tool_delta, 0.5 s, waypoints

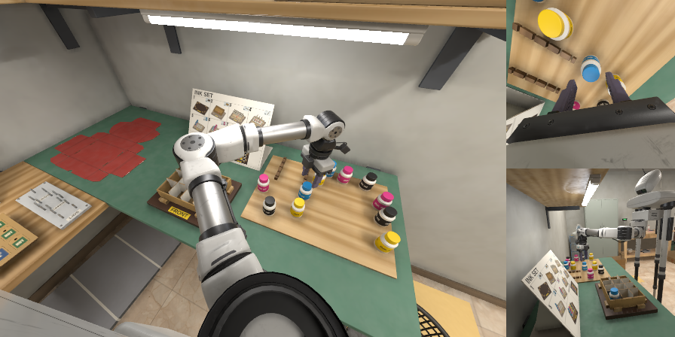R 208 501 436, -1 100 0, 37 0 -93, 54. Base. Head 14 46. Camera 623, 0 72 70, 100 0 0

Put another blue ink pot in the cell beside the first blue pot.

R500500540500500499500 B500500500
